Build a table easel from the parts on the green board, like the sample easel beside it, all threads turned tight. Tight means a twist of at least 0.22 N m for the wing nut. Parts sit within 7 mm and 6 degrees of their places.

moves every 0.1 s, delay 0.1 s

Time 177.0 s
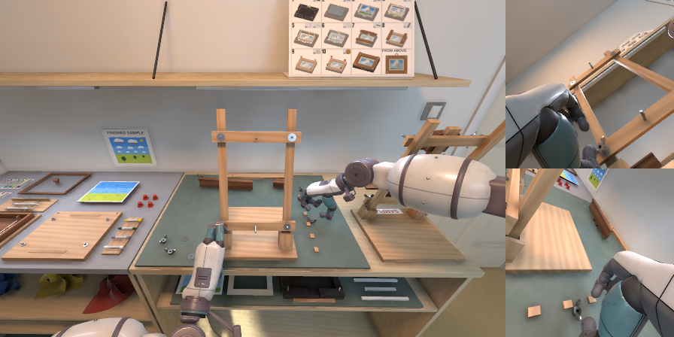C530 R565634397500600501425499566021t524529633i525587635m509554593e647550290 L481615350501527596491596474014t524466633i526418635m508445593e366610263 E500530

R500502500
hold
hold
R496504496500502500500e499496501
R493510494500503500500
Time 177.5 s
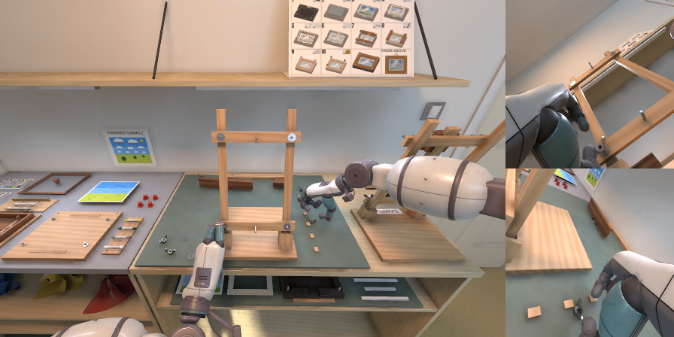C530 R564636398499600501426499568021t524529633i525587635m509554593e647552291 L481615351501527596491596474014t524466633i526418635m508445593e366610263 E500530

R494516495
R498522498
R500517500 L500500500
R500510501
R500504500
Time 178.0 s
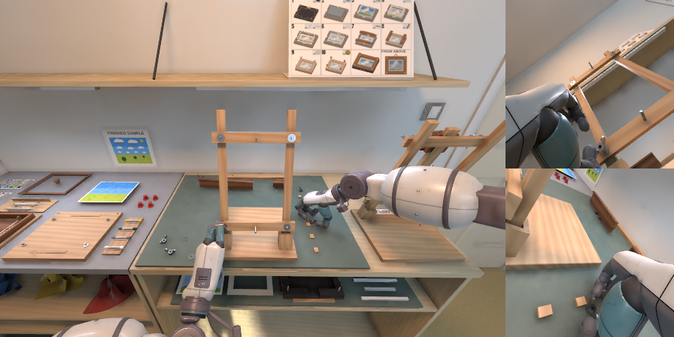C530 R562644396499600501428499569021t524529633i525587635m509554593e646554291 L481616351501527596491596474014t524466633i526418635m508445593e366610263 E500530

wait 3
Ri500501501
R500502500
hold
hold
Rt500503500i500497501
Rt500505500i500496501
hold
